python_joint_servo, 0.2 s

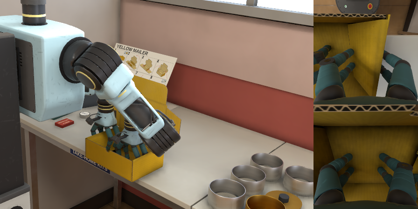R joints 35 22 -67 94 40 -90 -28, 392 -56 797, 0 0 -100, 1 100 0, 58, tips 19 -37 131, 19 37 132, -19 37 131, -19 -37 131. L joints 38 29 -67 101 46 -91 -28, 392 83 823, 0 -1 -100, 1 100 -1, 50, tips 19 33 131, 19 -33 131, -19 -34 131, -19 32 131. Torso joints 760. Base. Camera -592 -978 1520, 72 60 -35, 65 -76 6
right.servo_j([0.607, 0.381, -1.161, 1.644, 0.702, -1.573, -0.493])
right.gripper.move(0.058)
right.move_thumb(0.019, -0.037, 0.131)
right.move_index(0.019, 0.037, 0.132)
right.move_middle(-0.019, 0.037, 0.131)
right.move_ring(-0.019, -0.037, 0.131)
left.servo_j([0.657, 0.500, -1.169, 1.764, 0.795, -1.590, -0.492])
left.gripper.move(0.050)
left.move_thumb(0.019, 0.033, 0.131)
left.move_index(0.019, -0.033, 0.131)
left.move_middle(-0.019, -0.034, 0.131)
left.move_ring(-0.019, 0.032, 0.131)
torso.move(0.760)
base.move(0.000, 0.000, 0.000)

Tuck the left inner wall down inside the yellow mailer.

right.servo_j([0.597, 0.380, -1.168, 1.617, 0.694, -1.547, -0.499])
right.gripper.move(0.055)
right.move_thumb(0.019, -0.036, 0.131)
right.move_index(0.019, 0.036, 0.131)
right.move_middle(-0.019, 0.037, 0.132)
right.move_ring(-0.019, -0.039, 0.132)
left.servo_j([0.648, 0.508, -1.172, 1.745, 0.790, -1.567, -0.510])
left.gripper.move(0.035)
left.move_thumb(0.019, 0.027, 0.130)
left.move_index(0.019, -0.023, 0.130)
left.move_middle(-0.019, -0.024, 0.130)
left.move_ring(-0.019, 0.025, 0.130)
torso.move(0.759)
